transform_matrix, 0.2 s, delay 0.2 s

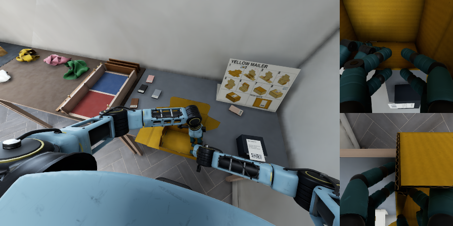R 366 -85 841, 41 -1 -91, -1 100 -2, 5, tips 18 -6 128, 19 16 128, -19 15 129, -19 -6 129. L 411 -57 895, 0 -29 -96, 100 1 0, 13, tips 19 14 131, 19 -15 131, -19 -15 131, -19 14 131. Base. Camera 119 20 1548, 52 15 -84, 28 -96 0
right matrix: -0.914 -0.009 0.407 0.366 -0.016 1.000 -0.014 -0.085 -0.406 -0.019 -0.913 0.841; gripper: 0.005; thumb: 0.018 -0.006 0.128; index: 0.019 0.016 0.128; middle: -0.019 0.015 0.129; ring: -0.019 -0.006 0.129
left matrix: -0.008 1.000 0.002 0.411 0.958 0.008 -0.286 -0.057 -0.286 0.000 -0.958 0.895; gripper: 0.013; thumb: 0.019 0.014 0.131; index: 0.019 -0.015 0.131; middle: -0.019 -0.015 0.131; ring: -0.019 0.014 0.131
base: 0.000 0.000 0.000

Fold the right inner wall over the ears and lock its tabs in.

right matrix: -0.914 -0.009 0.405 0.366 -0.016 1.000 -0.014 -0.085 -0.405 -0.019 -0.914 0.842; gripper: 0.029; thumb: 0.018 -0.022 0.131; index: 0.019 0.025 0.130; middle: -0.019 0.023 0.131; ring: -0.019 -0.023 0.131
left matrix: -0.012 1.000 -0.001 0.411 0.961 0.011 -0.276 -0.057 -0.276 -0.004 -0.961 0.883; index: 0.019 -0.015 0.132; middle: -0.019 -0.014 0.132; ring: -0.019 0.015 0.131
